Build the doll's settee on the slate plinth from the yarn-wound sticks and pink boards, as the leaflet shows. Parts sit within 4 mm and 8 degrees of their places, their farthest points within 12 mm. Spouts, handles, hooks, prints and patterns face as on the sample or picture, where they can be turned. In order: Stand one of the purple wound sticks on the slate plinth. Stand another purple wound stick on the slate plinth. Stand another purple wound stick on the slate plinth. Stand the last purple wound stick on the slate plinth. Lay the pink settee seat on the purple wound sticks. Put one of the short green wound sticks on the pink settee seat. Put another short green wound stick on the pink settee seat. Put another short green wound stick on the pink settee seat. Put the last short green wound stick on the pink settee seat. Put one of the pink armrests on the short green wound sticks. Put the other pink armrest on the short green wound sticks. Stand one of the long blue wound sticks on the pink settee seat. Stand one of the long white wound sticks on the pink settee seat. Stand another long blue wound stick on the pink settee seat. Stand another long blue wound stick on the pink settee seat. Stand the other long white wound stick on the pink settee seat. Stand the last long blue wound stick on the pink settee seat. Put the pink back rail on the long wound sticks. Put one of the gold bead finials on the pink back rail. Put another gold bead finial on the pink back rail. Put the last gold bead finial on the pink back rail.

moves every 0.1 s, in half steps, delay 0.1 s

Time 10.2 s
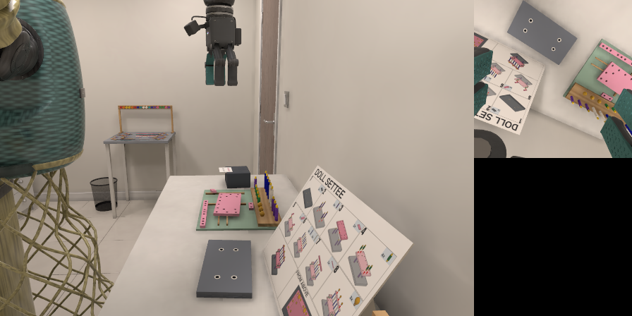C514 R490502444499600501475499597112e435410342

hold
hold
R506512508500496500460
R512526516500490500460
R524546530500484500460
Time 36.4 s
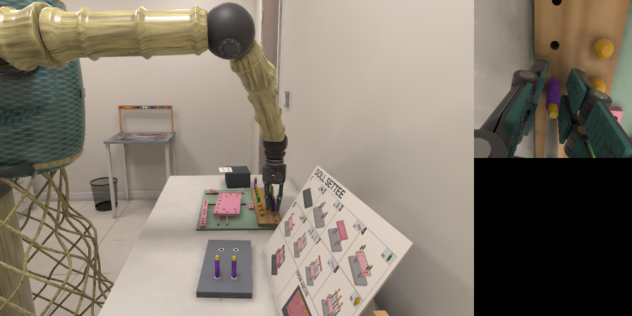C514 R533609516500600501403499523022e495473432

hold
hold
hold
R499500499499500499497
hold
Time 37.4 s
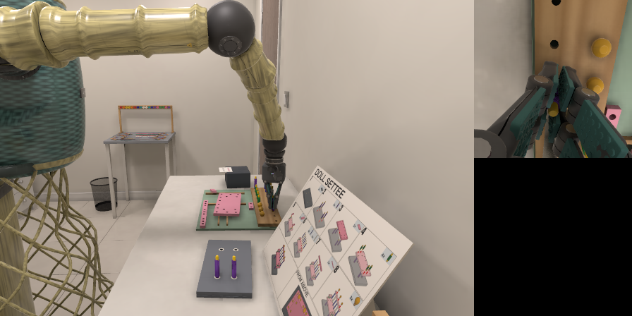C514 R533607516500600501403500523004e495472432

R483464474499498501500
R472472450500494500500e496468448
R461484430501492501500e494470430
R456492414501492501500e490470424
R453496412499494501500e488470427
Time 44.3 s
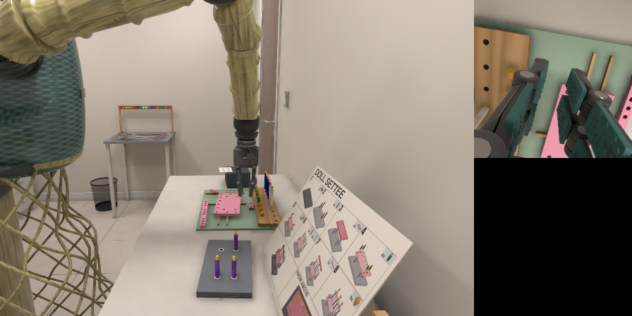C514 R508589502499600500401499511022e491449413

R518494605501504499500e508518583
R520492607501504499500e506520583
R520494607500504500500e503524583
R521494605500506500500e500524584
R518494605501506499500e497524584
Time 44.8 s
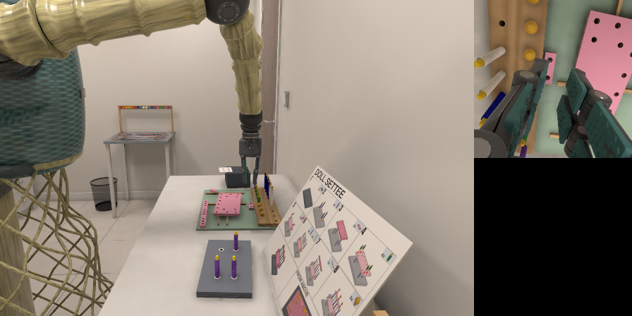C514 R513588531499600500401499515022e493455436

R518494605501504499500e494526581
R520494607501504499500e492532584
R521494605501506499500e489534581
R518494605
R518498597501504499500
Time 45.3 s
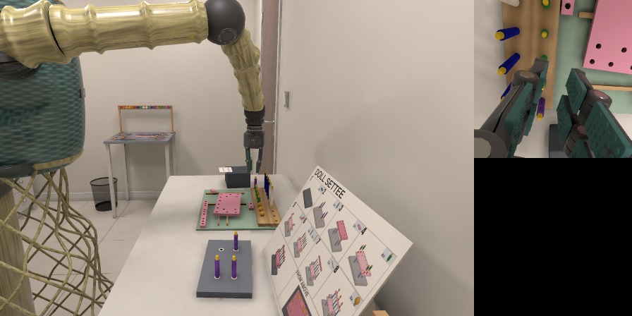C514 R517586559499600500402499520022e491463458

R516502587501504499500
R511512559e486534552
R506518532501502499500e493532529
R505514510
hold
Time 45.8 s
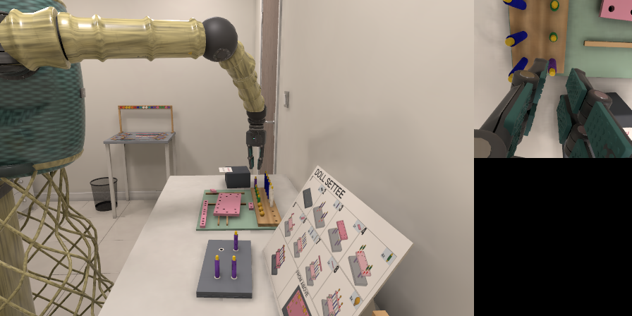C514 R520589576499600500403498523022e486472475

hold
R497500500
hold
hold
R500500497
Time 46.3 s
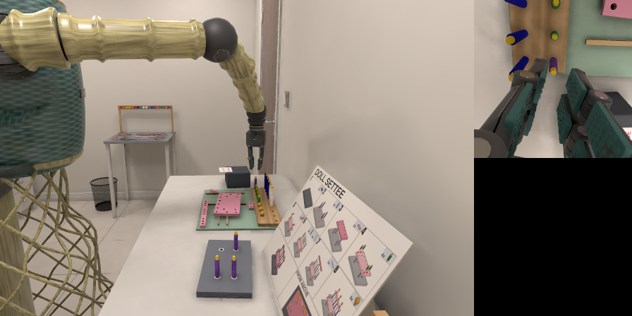C514 R520589576499600501403499523022e486473476

hold
hold
hold
R499512499
R499526499
R499546499
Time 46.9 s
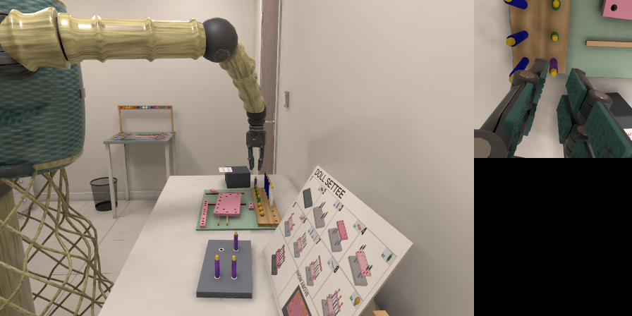C514 R520590576499600501403499523022e486473475

R499558499
R500562500
R500556500e496544510
R499542499e497534506
R499528499e499524504
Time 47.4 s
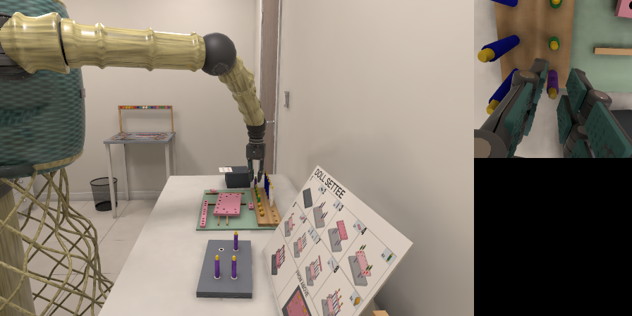C514 R520604575499600501403499523022e485483478

R500518500
R499514501
R501506501
R500502500
hold
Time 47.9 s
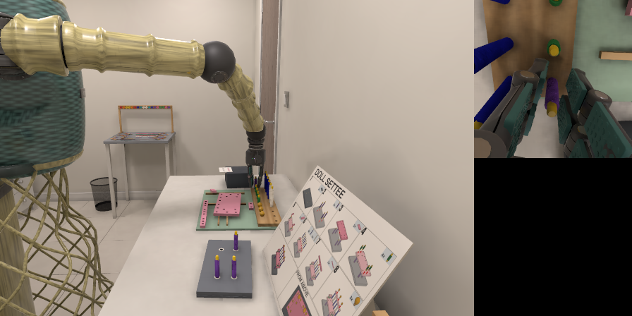C514 R520609575499600501403499523022e485487479

R500498500500500500484
hold
R500500500
hold
hold
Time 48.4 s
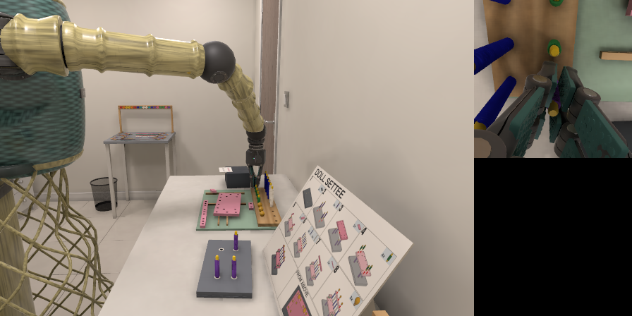C514 R520609575499600501403499523006e485487479

hold
R500482500500500500497
R499464499
R497444492
R492440479e512448465
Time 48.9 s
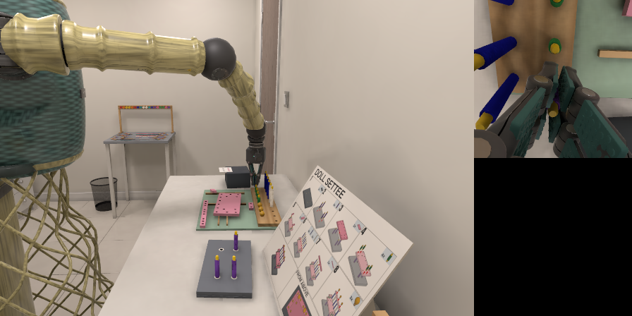C514 R520606575499600501403499523004e485484479

R488450451500498500500e518442444
R480468420499496501500e522444431
R474486401499494501500e521448420
R472496394499494501500e519456410
R470504392499496501500e515462414
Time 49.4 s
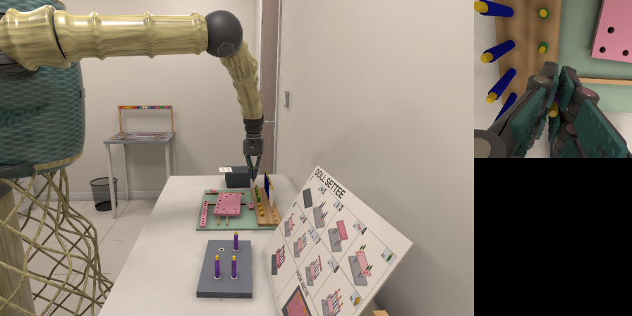C514 R516595560500600501402500520004e490469464

R470504392499496501500e511464416
R469506391499494501500e508468416
R472504391499494501500e506470416
R472504391499496501500e502468421
R470502392499496501500e499470421
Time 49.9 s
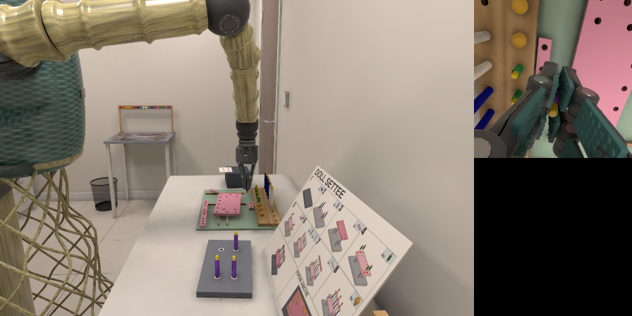C514 R509596531500600501401500516004e493459441

R469504394499494501500e496472421
R470504392e494478420
R472504391499496501500e492480417
R472502394500494500500e487476419
R469504394500494500500e485478421
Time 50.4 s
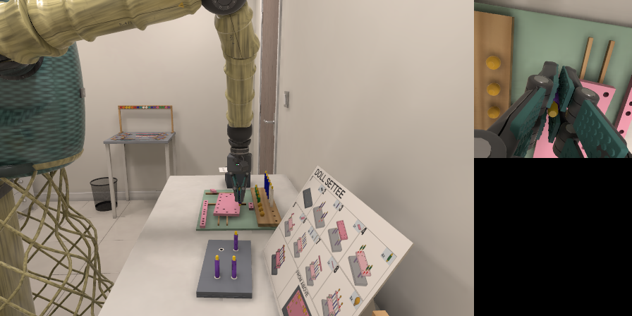C514 R502597501500600500401500512004e492451419

R471502395499496501500e483482420
R470504392499496501500e480486417
R472504394499494501500e477488418
R469506394499494501500e475490418
R472508397e472492418
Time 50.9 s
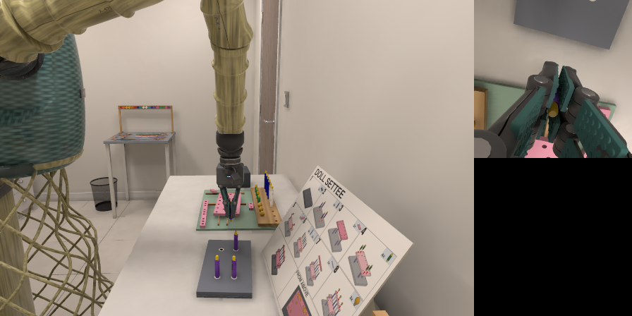C514 R495598472500600501400500507004e487447396

R474520409499496499500e477504430
R479530427e485516448
R489536458499498501500
R498534485499498501500
R500520500
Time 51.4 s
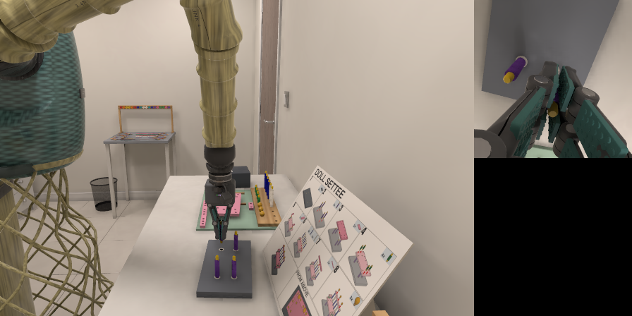C514 R489604451500600501400500504004e483449380

R499506501
hold
hold
hold
hold
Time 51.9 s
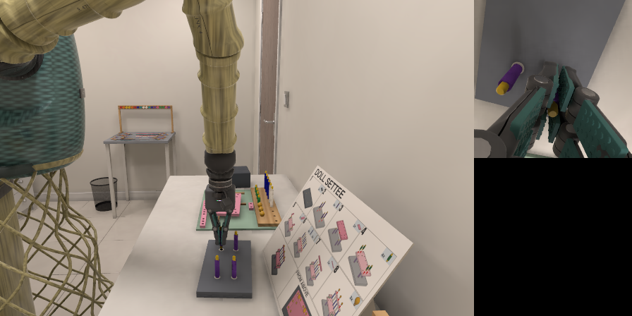C514 R489607450500600500400500503004e484451381

R500498503
R499498504
hold
hold
hold
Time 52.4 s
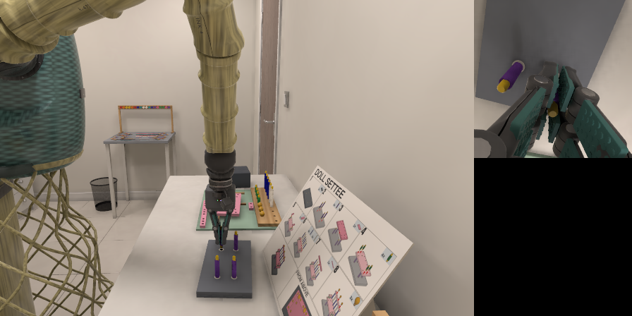C514 R489607451500600500400500503004e484451381

R500500500
R500504500
R499508501
R499508501
R500506500
R500506500
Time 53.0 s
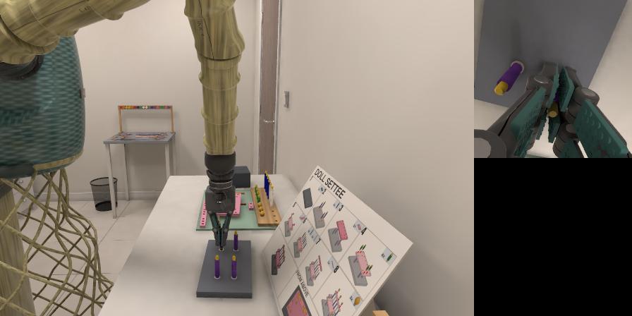C514 R489608451500600500400500503004e484452382

R500508500
R499508501
R499508501
R500508500
R500510500
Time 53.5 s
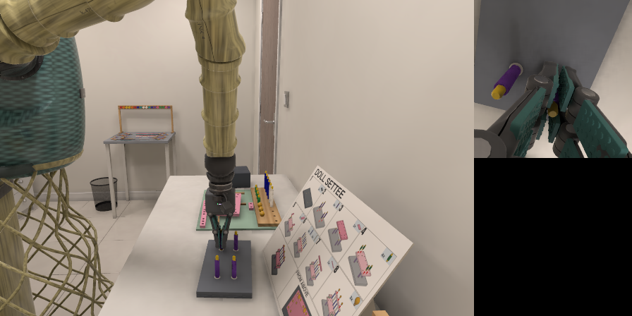C514 R489610451500600500400500503004e485453383

R500510500
R501510501
R501510501
hold
hold
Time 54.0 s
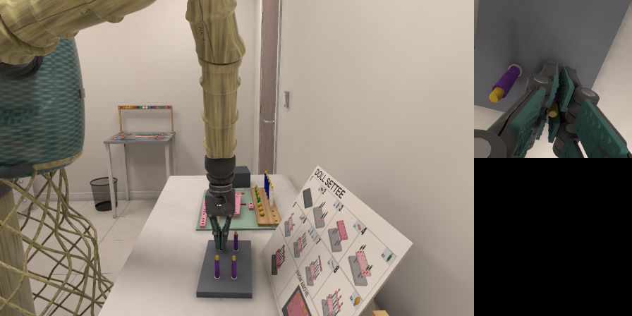C514 R489610451500600500400500503004e485453383

R500506500500500500516
R500500500
hold
hold
R500498503
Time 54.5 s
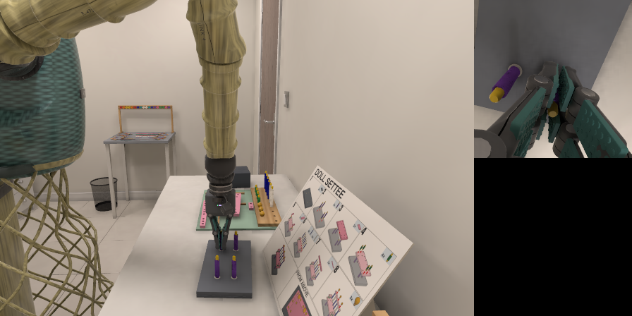C514 R489610451500600500400500503004e485453383

hold
hold
R500500500
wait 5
R499500499
hold
hold
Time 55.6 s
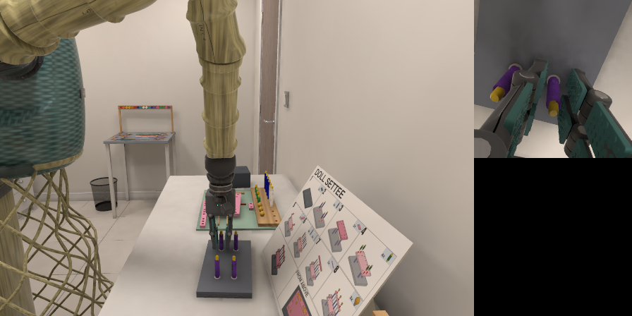C514 R489610451500600500400500503022e485453383

hold
R499484501e494492486
R499468504e491480486
R501462520
R501466541
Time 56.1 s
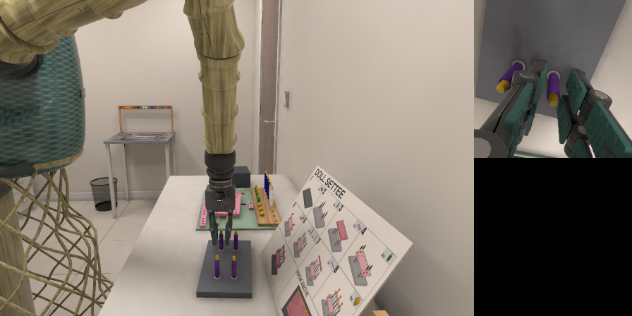C514 R489606451500600500400500503022e484451381

R502476569
R505486590500500500540e523500570
R505492602500500500540e525510577
R505494602500502500540e524510581
R504496603500502500540e521508584
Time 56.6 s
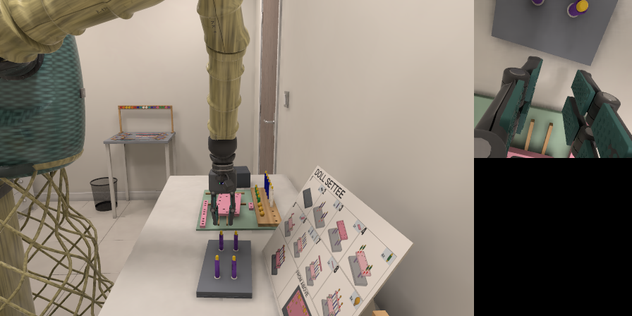C514 R490601473500600500400500503045e488448396

R504496603500500500540e518510584
R504496603501500499531e515514579
R505494605e513512579
R504494603e510514579
R505494605e507516579
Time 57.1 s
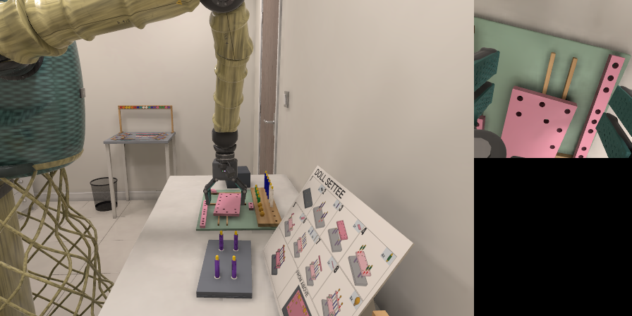C514 R490600500500600500400500504104e492452418

R504496603e504518579
R505496602501502501500e502518572
R506498595e501520568
R504504582e499522564
R501512555e499522545
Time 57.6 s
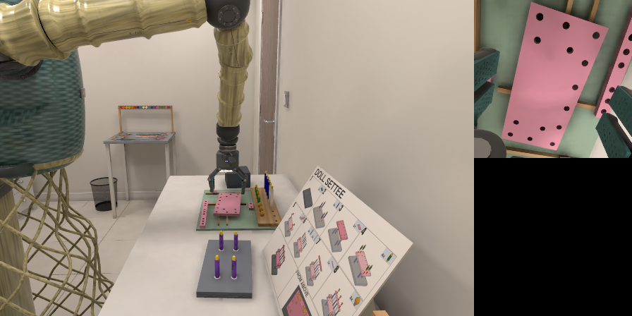C514 R491599527499600500400499505104e493457439

R500518530e500520527
R502512510501500499500e501512511
R500504503
hold
hold
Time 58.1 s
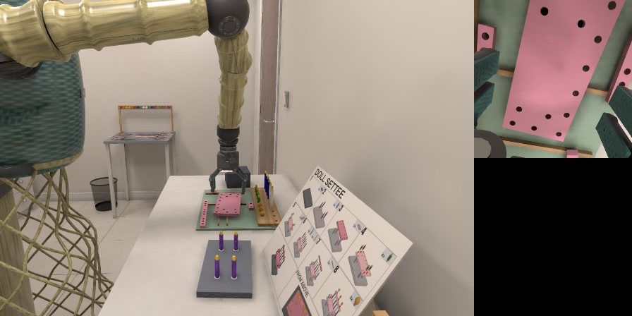C514 R491602533499600500400499505104e493460446

R499512499
R500526497
R499542499
R500550500e503540511
R500544500
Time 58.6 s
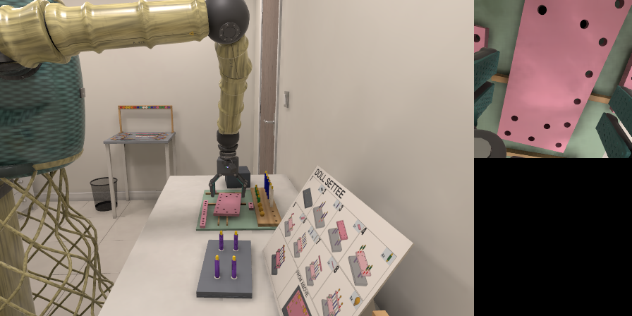C514 R491609533499600500400499505104e493464448

R500530500
R500520500
R500514500
R499508501
hold
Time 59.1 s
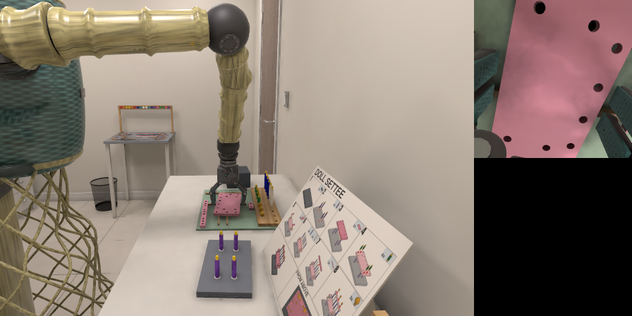C514 R491616533499600500400499505104e493470450

hold
R499498499500500500460
R500500500500500500460
R500500500500500500460
R500500500500500500460
R500500500500500500490
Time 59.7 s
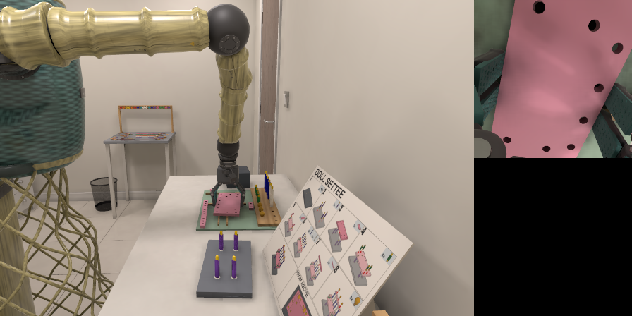C514 R491616533499600500400499505094e493470450

R500500500500500500490
R500500500500500500490
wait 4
R499486499500502500500
R500472494500506500500
R499466486500516500500e500474479
R500470476500528500500e501476472
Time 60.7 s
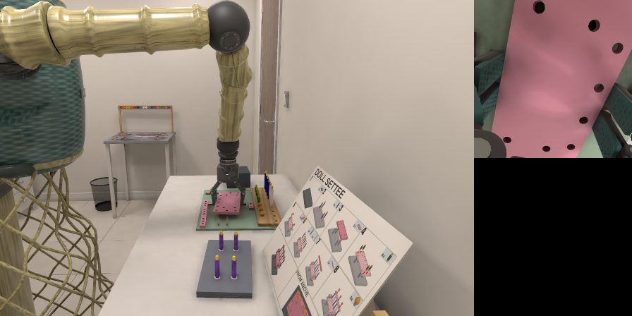C514 R491613532499600501400499507094e493467449

R501478466500534500500
R502484462500536500500
R501490457500538500500
R501490457500538500500e500480467
R501490457500538500500e500484467
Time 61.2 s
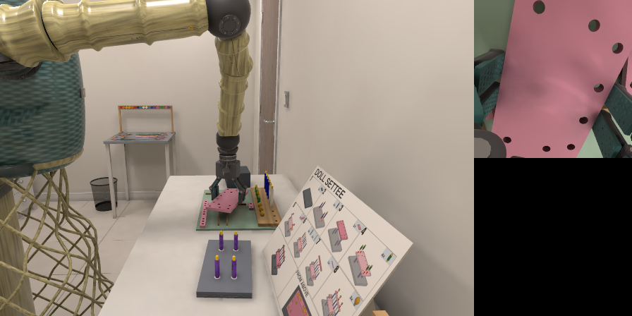C514 R492608523500600501407500537094e493461442

R502492456500538500500e500484467
R501492457499536501500
R501490460499536501500
R501490457500538500500
R501492457500538500500e497484468
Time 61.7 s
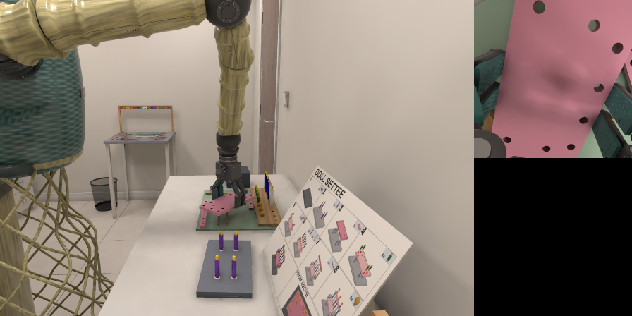C514 R492605512500600500426499567094e493456434

R501492457500536500500e497488468
R501492457500536500500e497486465
R501492457500538500500e497488465
R501492457499538501500
R501490457499536501500
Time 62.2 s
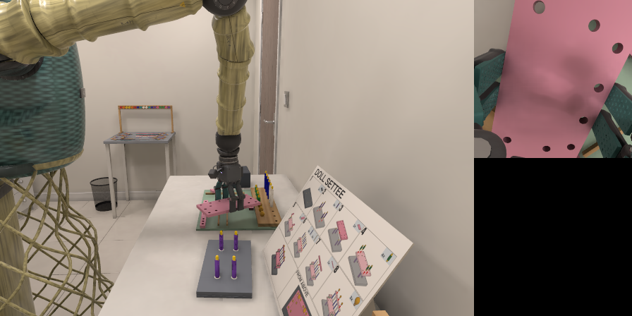C514 R493604500500600501454499589094e492452424

R502490459500536500500
R501492457500538500500
R499492459499538499500e494490465
R501492457499538499500e494492462
R501492457500538500500e492490464
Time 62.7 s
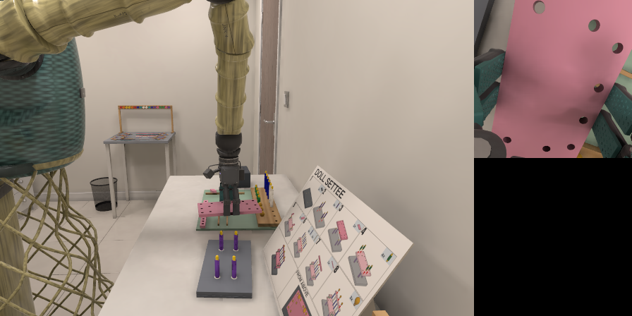C514 R494601489500600500487500599094e491448415

R501492457500536500500
R501492457499536501500
R501492457499538501500
R502490459500538500500
R501490460500538500500e488490457
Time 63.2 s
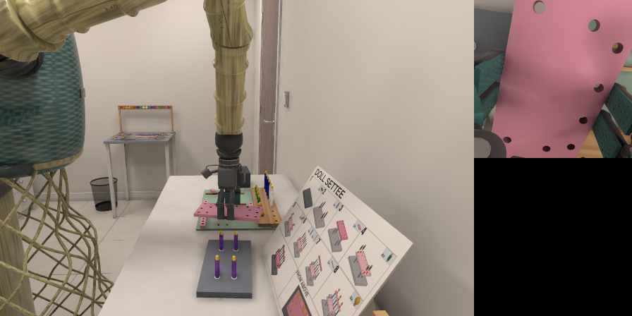C514 R494600477500600500523500597094e489445406

R501492457500538500500e488496454
R499492456500536500500
R501492457500536500500
R501492460500538500500
R499492459499538501500
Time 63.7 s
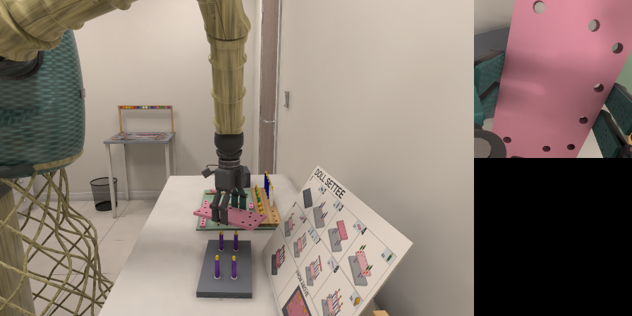C514 R495597466500600500555500584094e486442395

R499490459499536501500e485496457
R501492457500538500500
R501492457500538500500
R501492457500536500500
R502492459500536500500
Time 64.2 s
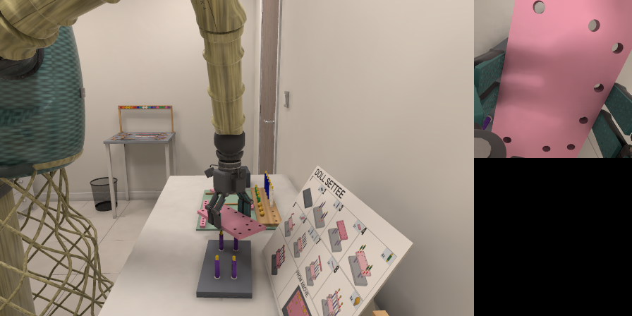C514 R495595454499600500581500559094e482441383

R502492459499538499500e479498454
R499492459500538500500e479500457
R499494459500538500500e480498460
R501498457500538500500
R501504460499536501500
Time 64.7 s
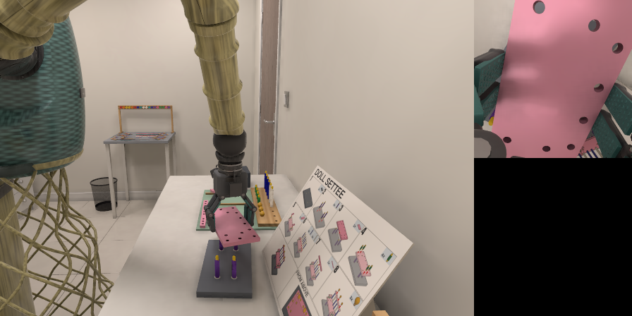C514 R496594443500600501596500527094e476440372

R501512466500534500500
R500518473499530499500
R499524483500520500500
R500526494500510500500
R500516500
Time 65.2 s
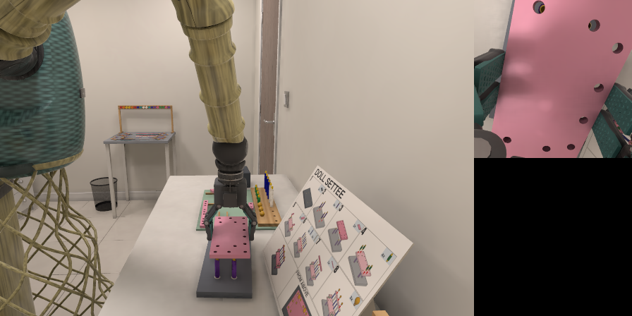C514 R496597434499600501600501499094e474442366

hold
hold
hold
hold
R500504500
